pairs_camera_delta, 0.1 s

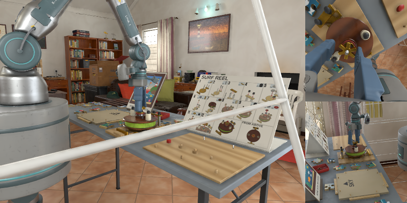R -62 33 994, -2 99 16, -24 15 -96, 56. Base. Camera 1111, 1 -99 -16

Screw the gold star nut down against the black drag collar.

position x=+1 y=+0 z=+2 rotation rx=-0.1 ry=-0.4 rz=-0.6 grip=-40 | base forward=+0 left=+0 turn_left=+0.0
